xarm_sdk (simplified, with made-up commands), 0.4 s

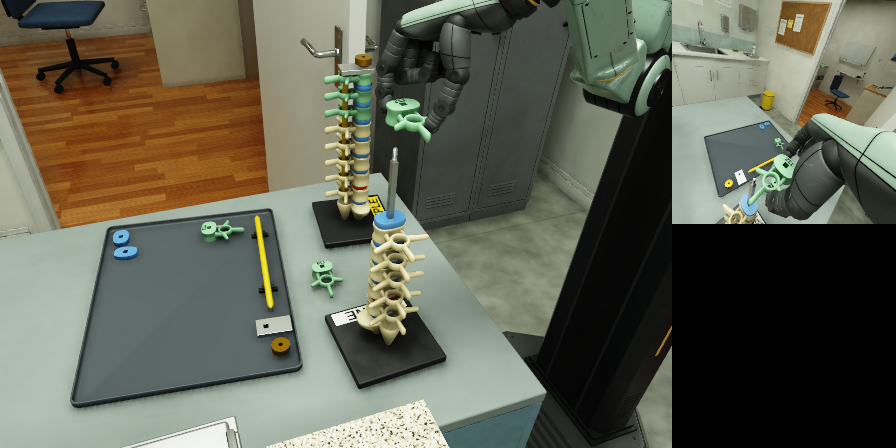R 471 40 389, 32 14 -94, 48 -88 3, 34, tips 19 20 149, 20 90 150, 8 54 76, -14 51 68. Base. Camera 766 610 686, -26 -75 -60, -95 32 0
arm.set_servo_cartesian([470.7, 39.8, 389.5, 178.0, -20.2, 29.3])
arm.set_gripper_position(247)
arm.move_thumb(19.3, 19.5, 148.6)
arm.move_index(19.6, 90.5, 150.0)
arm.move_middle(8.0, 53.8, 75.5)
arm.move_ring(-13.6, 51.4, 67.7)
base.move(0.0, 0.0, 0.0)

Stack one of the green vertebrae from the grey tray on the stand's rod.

arm.set_servo_cartesian([484.7, 61.2, 385.9, 178.0, -20.1, 29.4])
arm.set_gripper_position(137)
arm.move_thumb(20.4, 36.3, 145.7)
arm.move_index(21.6, 74.3, 147.1)
arm.move_middle(8.1, 53.1, 76.2)
arm.move_ring(-13.6, 51.0, 67.9)
